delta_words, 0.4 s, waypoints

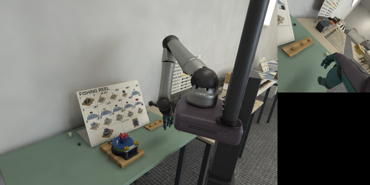R 222 631 1066, 1 100 1, 59 -1 81, 34, tips 14 22 124, 24 71 125, 6 71 126, -10 40 66, -21 39 60. Base. Camera 732, 2 35 94, 100 -6 0

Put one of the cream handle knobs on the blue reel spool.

R right 123 down 48 away 120 tipnear 1 cw 14 tipleft 1 open 1t500500500i500500500m500500500r500500500l501500499 B500500500
